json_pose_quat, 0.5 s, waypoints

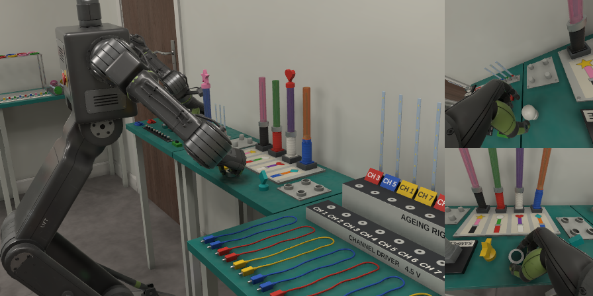R 392 -63 770, 12 56 -82, 98 -21 0, 17, tips 15 24 124, 15 69 125, 7 44 64, -10 41 57, -21 40 52. L 405 259 826, 0 0 -100, -84 -54 0, 33, tips 15 -14 124, 15 -80 125, 6 -43 74, -10 -40 66, -22 -39 59. Base. Camera -184 -1518 1352, 34 89 -31, 93 -37 -6
{"right": {"position": [0.392, -0.063, 0.770], "rotation": [0.187, -0.743, -0.599, -0.232], "gripper": 0.017, "thumb": [0.015, 0.024, 0.124], "index": [0.015, 0.069, 0.125], "middle": [0.007, 0.044, 0.064], "ring": [-0.010, 0.041, 0.057], "little": [-0.021, 0.040, 0.052]}, "left": {"position": [0.405, 0.259, 0.826], "rotation": [0.000, -0.878, 0.479, 0.000], "gripper": 0.033, "thumb": [0.015, -0.014, 0.124], "index": [0.015, -0.080, 0.125], "middle": [0.006, -0.043, 0.074], "ring": [-0.010, -0.040, 0.066], "little": [-0.022, -0.039, 0.059]}, "base": [0.000, 0.000, 0.000]}

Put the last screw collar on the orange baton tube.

{"right": {"position": [0.438, -0.075, 0.867], "gripper": 0.003, "thumb": [0.016, 0.038, 0.121], "index": [0.017, 0.057, 0.122], "middle": [0.007, 0.045, 0.062], "ring": [-0.010, 0.043, 0.055], "little": [-0.022, 0.042, 0.050]}, "left": {"thumb": [0.015, -0.013, 0.124]}}
